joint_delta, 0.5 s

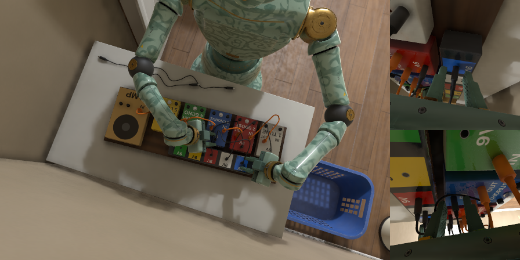R joints 85 15 -61 75 128 -102 -24, 562 25 885, -20 58 -79, -94 -34 -1, 28. L joints 84 38 -57 77 134 -105 -26, 610 173 886, -4 -58 -81, 100 -5 -1, 28. Torso joints 196. Base. Camera 725 9 1944, -17 -5 -98, -31 95 0

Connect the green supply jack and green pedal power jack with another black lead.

R701501460472663357646500 L710481431465651319665500 B500500500
